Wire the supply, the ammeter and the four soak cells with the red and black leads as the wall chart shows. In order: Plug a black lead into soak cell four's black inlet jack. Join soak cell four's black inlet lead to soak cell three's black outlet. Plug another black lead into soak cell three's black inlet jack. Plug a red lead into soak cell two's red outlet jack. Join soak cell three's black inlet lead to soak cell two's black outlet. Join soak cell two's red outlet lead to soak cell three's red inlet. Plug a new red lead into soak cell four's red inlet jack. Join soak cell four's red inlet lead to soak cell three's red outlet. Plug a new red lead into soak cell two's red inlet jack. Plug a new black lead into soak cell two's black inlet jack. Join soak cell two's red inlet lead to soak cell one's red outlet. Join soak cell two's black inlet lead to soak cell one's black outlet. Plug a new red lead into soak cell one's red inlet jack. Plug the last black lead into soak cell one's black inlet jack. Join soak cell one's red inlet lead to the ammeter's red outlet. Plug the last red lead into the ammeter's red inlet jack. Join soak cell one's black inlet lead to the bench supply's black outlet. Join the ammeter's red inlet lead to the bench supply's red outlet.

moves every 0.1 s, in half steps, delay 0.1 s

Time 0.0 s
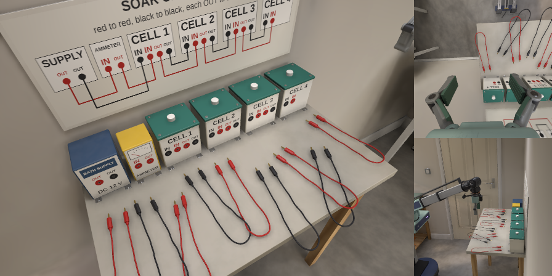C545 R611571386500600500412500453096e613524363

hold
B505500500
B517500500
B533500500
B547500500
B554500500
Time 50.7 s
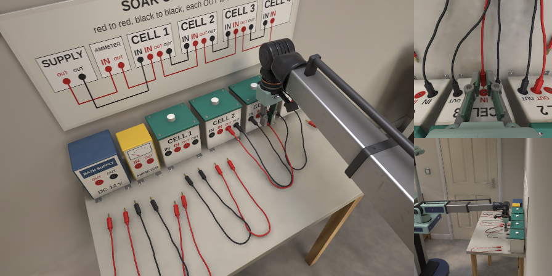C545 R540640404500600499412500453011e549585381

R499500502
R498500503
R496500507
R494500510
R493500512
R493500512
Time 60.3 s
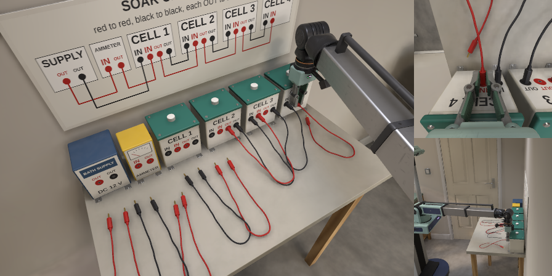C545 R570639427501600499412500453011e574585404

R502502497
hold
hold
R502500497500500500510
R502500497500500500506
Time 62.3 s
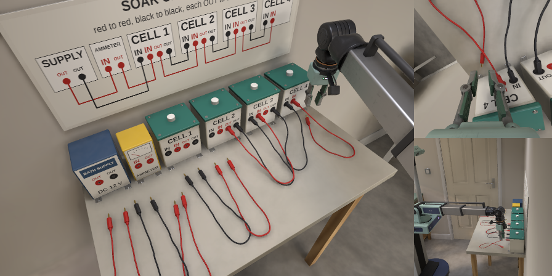C545 R581634420501600509400501499022e584580390

R520498491506524501500
hold
R503500499
hold
hold
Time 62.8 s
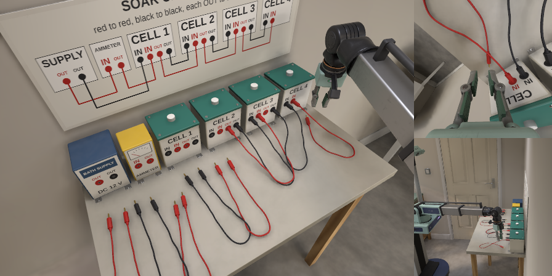C545 R584633418502599513401500516022e587580386

R499526497497494501500
R499556497495490501500
R498584499493488500500
R498594503493488500500
R490570505
R482542503
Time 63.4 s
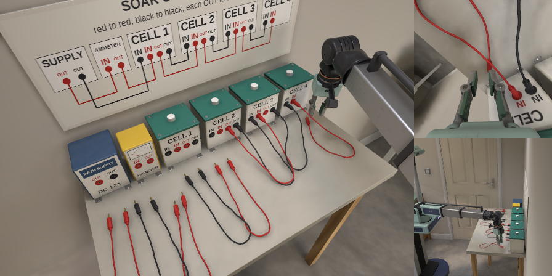C545 R584645418501600510401500510022e587590387

R477516503
R478506501
hold
hold
hold
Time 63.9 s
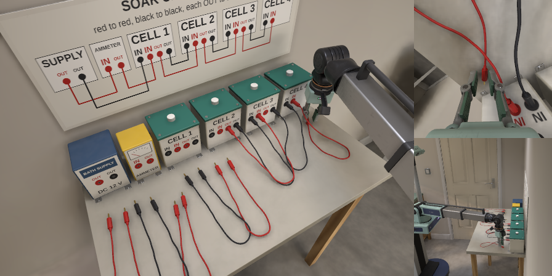C545 R581650418501600509400500508021e584595389

hold
hold
R499500502500502500500
R497500505500514500500
R495502509500526500500
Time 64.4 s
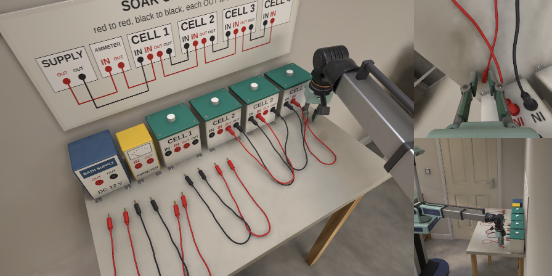C545 R580650418501600509400500508021e584595389

R496510507500526500500
R497516505
R498518503
R498516503
hold
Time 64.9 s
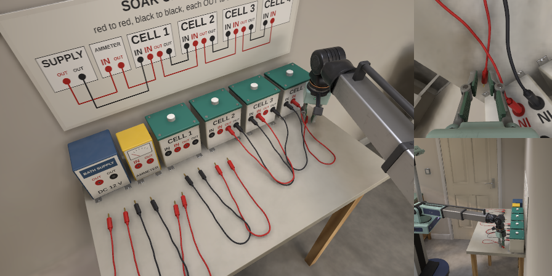C545 R580652419502600509402500521021e583596390

hold
hold
R500502500500500500479
hold
hold
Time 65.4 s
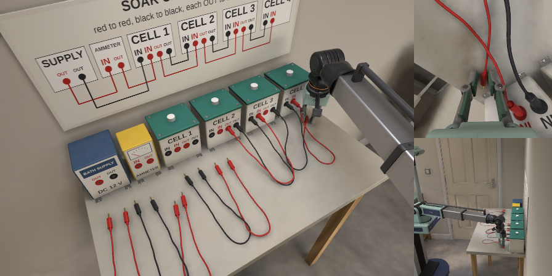C545 R580653420502600509402500522021e583598390

hold
hold
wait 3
R500472500
R500442500
R498412499500496500500
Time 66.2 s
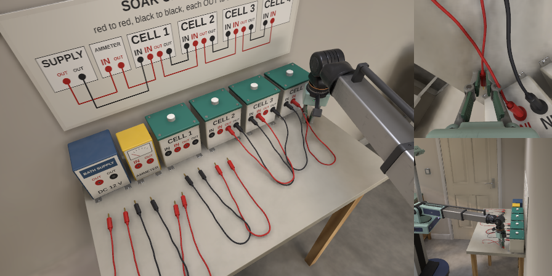C545 R580653420502600509402500522012e583597390

R493402496500490500500
R478416489500480500500
R459440480498470499500
R440468471498460499500
R427486465500456500500
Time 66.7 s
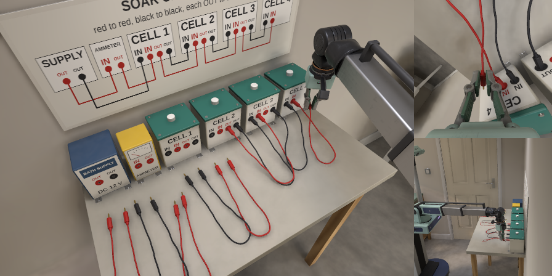C545 R577635418501600509401500512012e581582389

R423496461500454500500
R420498458500454500500
R418500457500454500500
R419502460499454502500
R423506465499456502500
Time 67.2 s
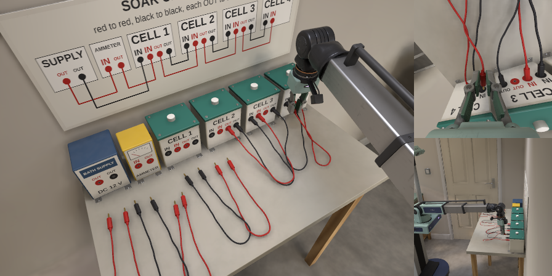C545 R561634410499600509402500480012e568580381

R431512475499460502500
R450526491500470500500
R467536504500478500500
R483532508
R493518508
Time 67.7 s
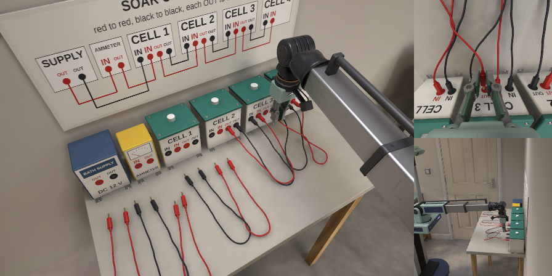C545 R548637406496600508411500455012e558583378

hold
hold
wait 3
R499500506
R497500510
R494500513
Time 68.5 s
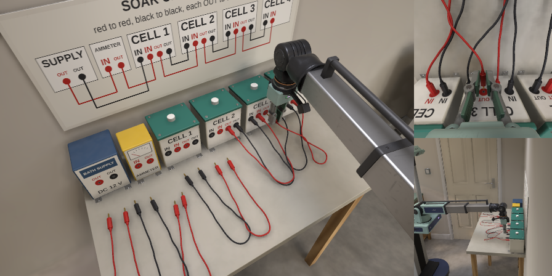C545 R547639407496600507412500453012e557585379

R492500514
R492500514
R492500514
R494500513
R493502515
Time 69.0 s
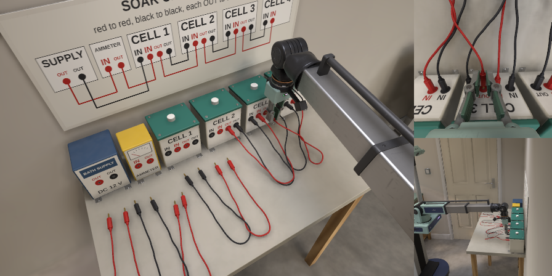C545 R546639409496600507412500453012e556585382

R491502518
R491502518
R491502518
R489502522
R488502523
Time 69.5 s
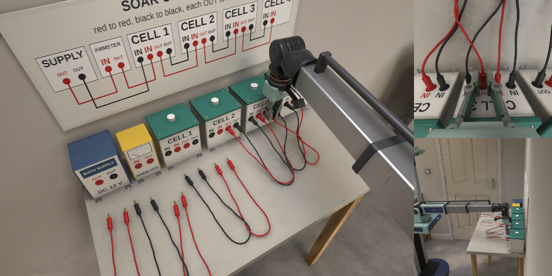C545 R545639411496600506412500453012e555585384

R487502525
R491502518
R494502513
R497502510
R498502503
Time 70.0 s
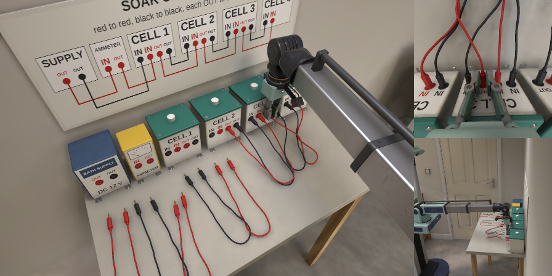C545 R544639412497600505412500453012e554585386

R500502500
R502502497
hold
hold
R502500497500500500510
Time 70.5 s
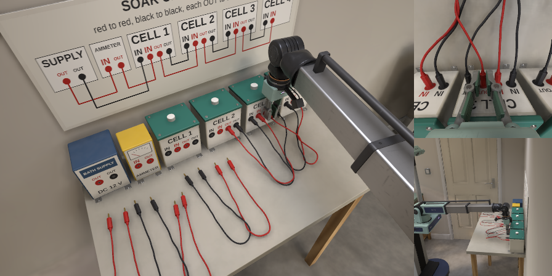C545 R544639412496600508412500453012e554585384

R502500497500500500506
hold
hold
R501496498
R503480490
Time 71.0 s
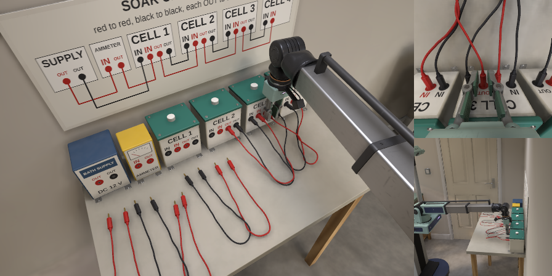C545 R545639411496600508412500453018e555585383

R500466477498500499507
R479466457498504499500
R451476438497506498500
R424490421495508497500
R407496411495510497500
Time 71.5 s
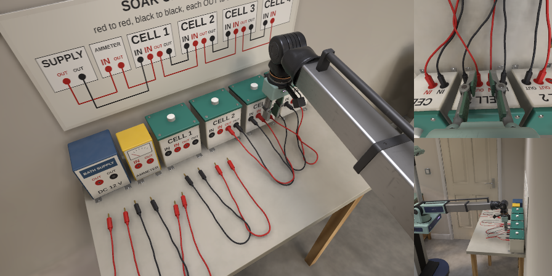C545 R542634406496600507411500454025e552581378

R398498406494510499500
R395500403492510498500
R395500403492510498500
R399500408492510498500
R416500423494508499500
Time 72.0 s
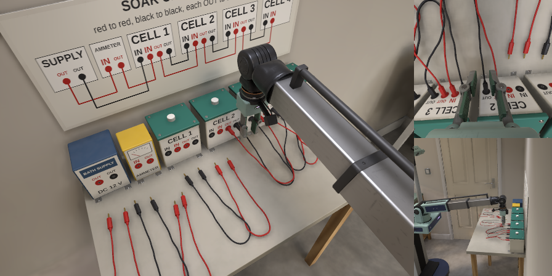C545 R522634386499600503408500461025e533581363

R437500441497506498500
R464500467498504499500
hold
hold
hold
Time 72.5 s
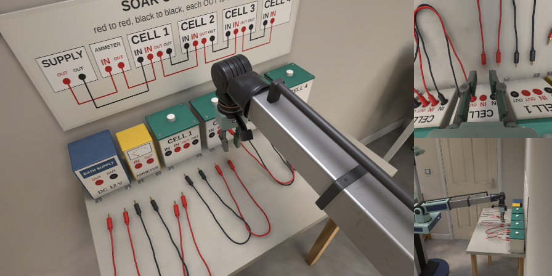C545 R509634375500600500406501465025e522581354

R501530494
R502560489
R503588488
R502596489500498500500
R502582492
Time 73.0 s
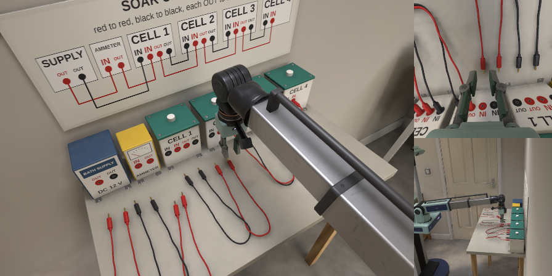C545 R509642374500600500406500465025e522587352

R502560497
R501532498
hold
R500504500
R500500500500500500475
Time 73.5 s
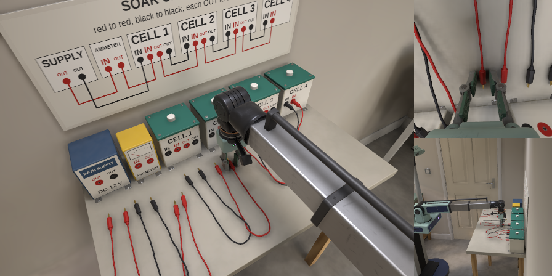C545 R510653373500600500407500464025e523598351

hold
hold
R500500500
hold
hold
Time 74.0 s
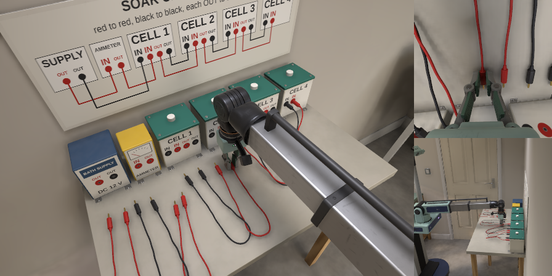C545 R510653373500600500407500464011e523598351

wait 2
R500468504500496500500
R498438511500492500500
R497420536500488500500
R496428561499484502500
R488452577499484502500
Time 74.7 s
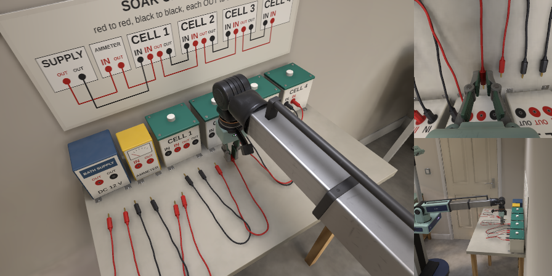C545 R509644376500600500408500460011e522591353

R482476576500486500500
R485492552
R491498527
hold
hold
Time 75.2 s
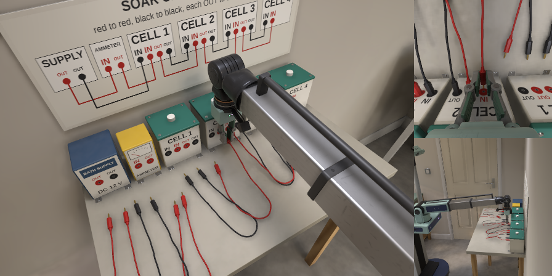C545 R507640388500600500412500453011e519586366

hold
R499500502
R498500503
R496500507
R494500510
R493500512
R492500514
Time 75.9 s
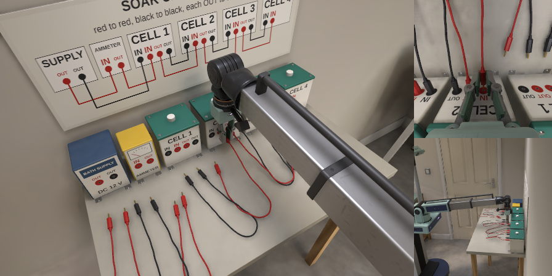C545 R506640388500600500412500453011e519586367

R492500514
R492500514
R491500515
R490500517
R491500515
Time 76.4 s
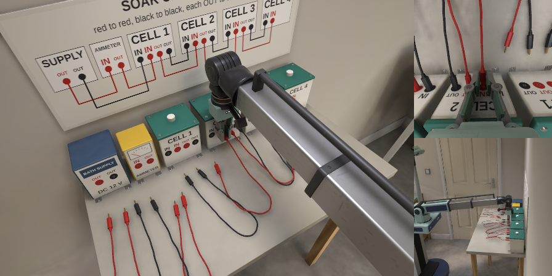C545 R505640391500600500412500453011e517585369

R490500517
R488502521
R487502522
hold
R493502512
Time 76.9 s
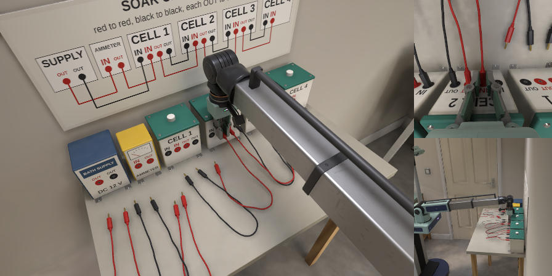C545 R504640393501600499412500453011e516586372

R496502507
R498502503
R501502498
R500502496
hold
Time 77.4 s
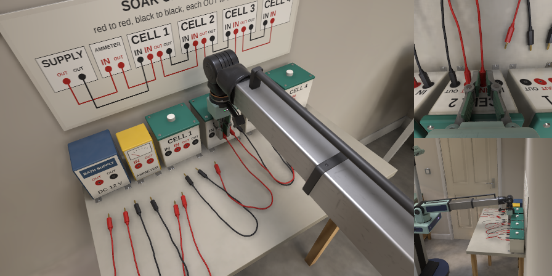C545 R504640393500600500412500453011e516585371

R500500496
hold
hold
R502500497498500499510
R502500497498500499507
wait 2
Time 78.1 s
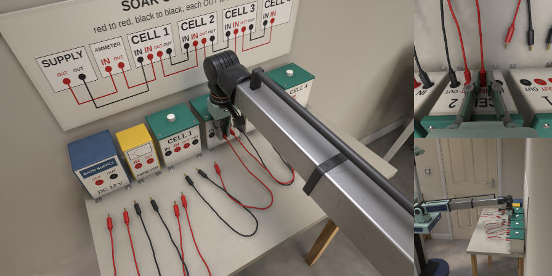C545 R504640392500600500412500453019e517585371

R502494497
R503480490
R504468479500496500506
R491466464500492500500
R473476448500486500500
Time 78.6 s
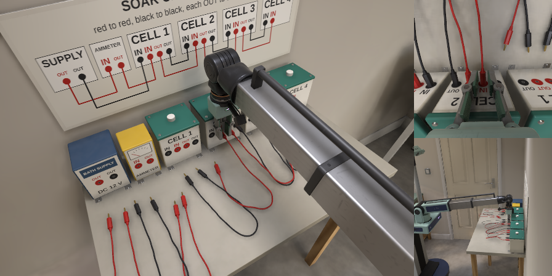C545 R505637391500600500412500453019e517583369

R450486432500480500500
R433494417500474500500
R426498410499470502500
R428500414499472502500
R441500431499478502500
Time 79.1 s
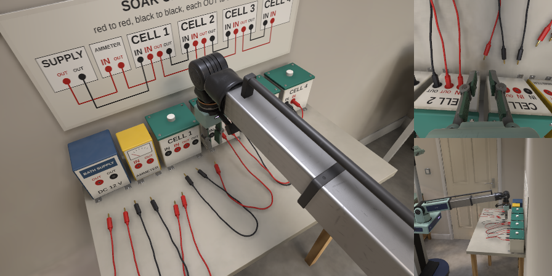C545 R495634377500600500420500440024e509580356

R456500450500484500500
R477500472
hold
hold
R500500500
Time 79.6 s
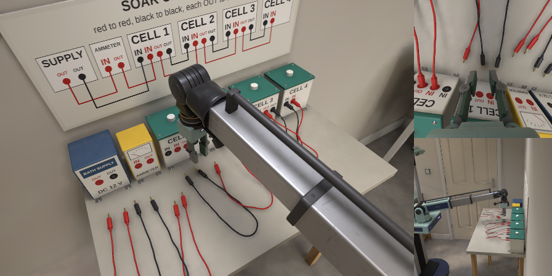C545 R487634367500600500427500432024e502580347

hold
R500502500
R501522498500498500500
R505552496
R507580492500496500500
R509596494500496500500
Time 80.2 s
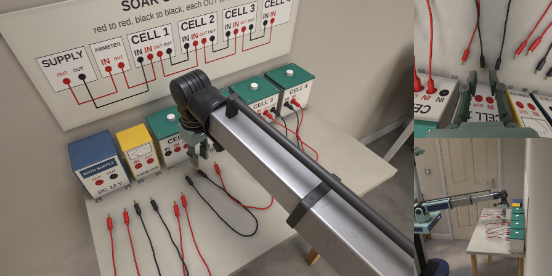C545 R487639366500600500428500431024e502583347

R505586496
R504566498
R500538500
hold
hold
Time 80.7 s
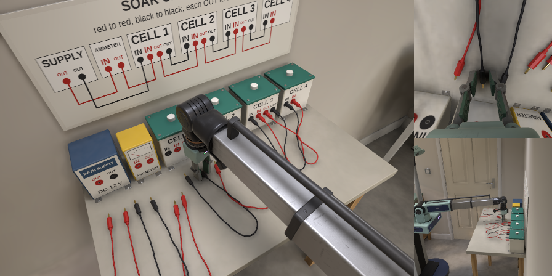C545 R488653365500600500429500430024e503597346

R500500500500500500475
hold
hold
hold
hold
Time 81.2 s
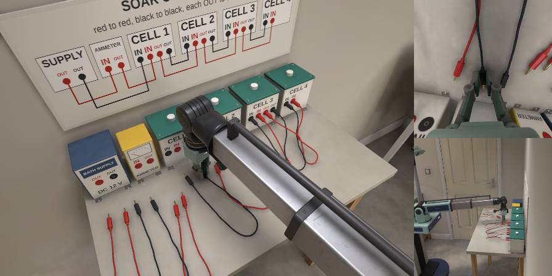C545 R488653366500600500429500430012e503598346

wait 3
R503472502500504500500
R508446507500510500500
R528428524500520500500
R549432546500528500500
R568448569500534500500
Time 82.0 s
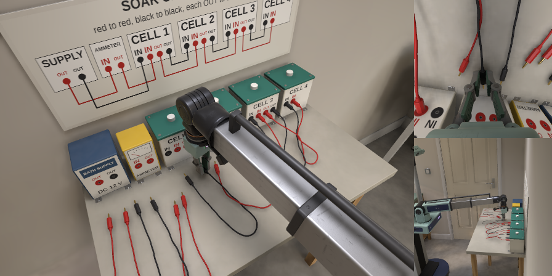C545 R489647367500600500425500433011e504592347

R572466581500534500500
R550484579500528500500
R522494567500520500500
R503500542
hold
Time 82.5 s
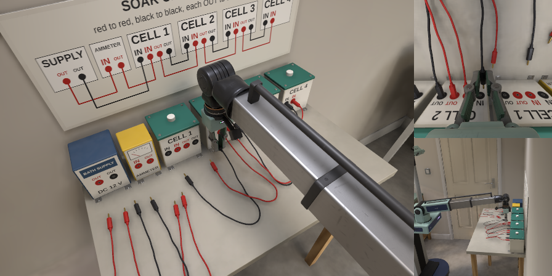C545 R501639381500600500413499451011e514585361

R499500506
hold
hold
hold
R500500500
R498500503
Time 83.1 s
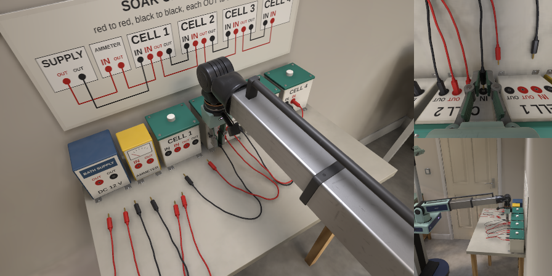C545 R500640384500600500412500453011e513585363

R497500505
R497500510
R495500511
R494500513
R492500514
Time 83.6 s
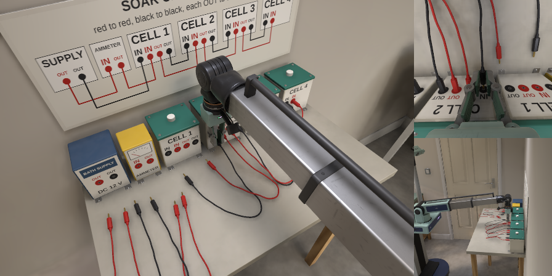C545 R500640386500600500412500452011e513585364

R492500514
R492500514
R491500515
R490500517
R491500515
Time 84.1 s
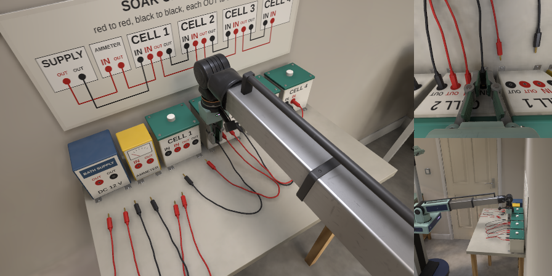C545 R498640388500600499412500453011e511585367

R489500519
R487500522
R487500522
R492500514
R495500509
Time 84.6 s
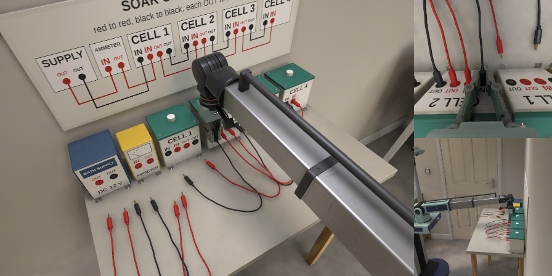C545 R498639389501600498412500453011e510585369

R497500505
R499500502
R500500496
hold
hold
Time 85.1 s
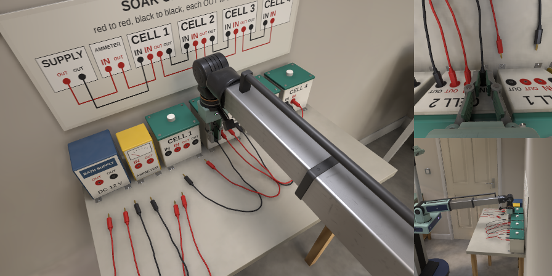C545 R498640389500600500412500453011e511585368

hold
R502500497500500500510
R502500497500500500506
hold
hold
R500498500
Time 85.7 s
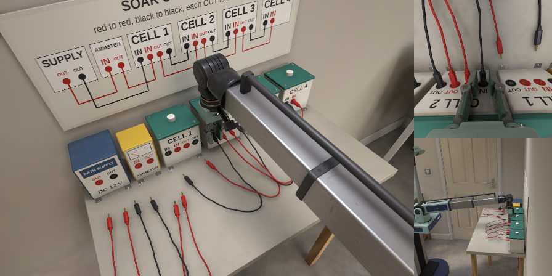C545 R498640389500600500412500453021e511585367

R502484492
R505468480500496500507
R499464460502484501500
R487472441503470502500
R476486432505462503500
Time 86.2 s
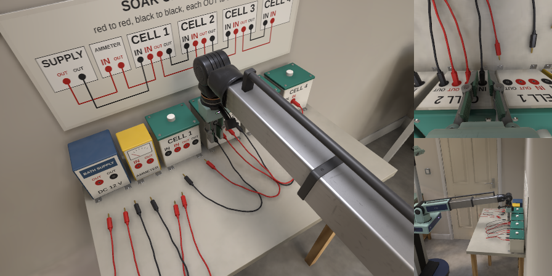C545 R498636386500600500413500450024e512582365

R472492434505462503500
R478496452505472503500
R488498474
hold
R498500499499498502500
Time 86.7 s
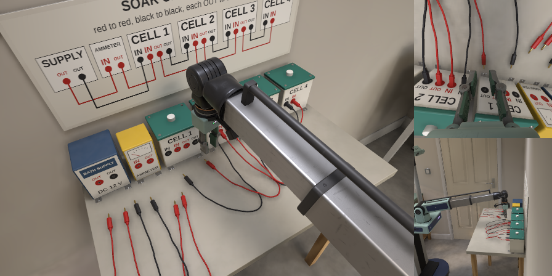C545 R494634374497600504426500432025e510580352

hold
R500500500
hold
R501512498
R502538497500502500500
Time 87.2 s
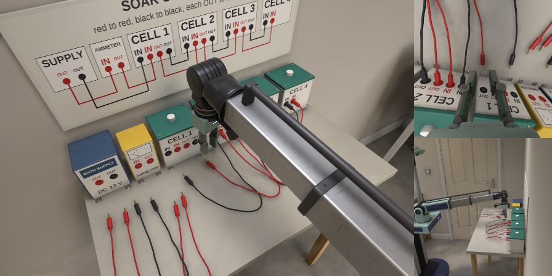C545 R494634374497600503427500432025e510580352

R503568495500504500500
R503590495
R502594497501504498500
R501576498
R500552500500502500500
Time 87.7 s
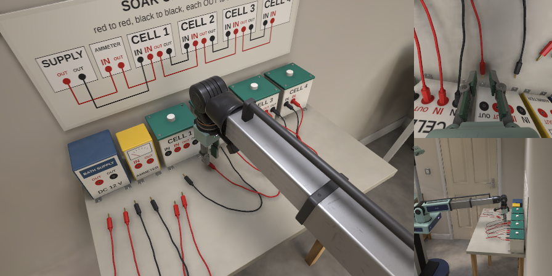C545 R494647373497600503426500433025e510592351

hold
hold
hold
R500500500500500500475
hold
